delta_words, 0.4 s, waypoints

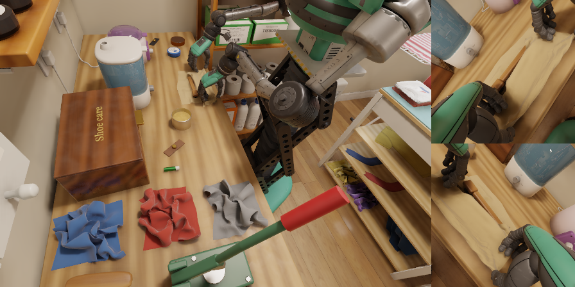R -14 588 937, 9 99 6, -84 11 -53, 34, tips 15 22 124, 21 72 125, 4 71 125, -12 72 121, -27 74 110. L 42 587 736, 17 99 -2, 98 -17 -10, 34, tips 15 -22 124, 21 -71 126, 4 -72 125, -12 -72 122, -27 -74 109. Base. Camera 614, 7 78 63, 100 -10 0

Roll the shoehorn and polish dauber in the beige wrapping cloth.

R left 60 up 74 near 2 tipnear 3 tipleft 5 open 1t500500500i500500500m500500500r500500500l500500500 L left 41 up 74 near 33 tipaway 1 cw 2 tipleft 10 close 1t500500500i500500499m500500500r500500500l500500500 B500500500
